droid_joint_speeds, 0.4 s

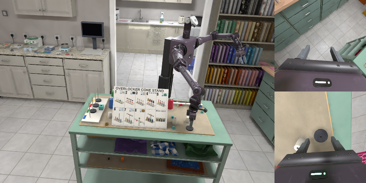R joints 85 65 -121 44 -62 24 -124, 437 -647 860, 0 1 -100, 34 -94 -1, 75. L joints 115 65 -100 101 -68 -1 -68, 604 296 1157, 56 -14 -82, -26 -97 0, 71. Torso joints 777. Base. Camera 784 -1983 1808, -48 74 -46, 83 56 4

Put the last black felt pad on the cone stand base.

[-0.14, -0.10, -0.05, -0.15, 0.12, 0.11, 0.03, 0.32, 0.00, 0.00, 0.00, 0.00, 0.00, 0.00, 0.00, 0.35, 0.000, 0.000, 0.000, 0.000]
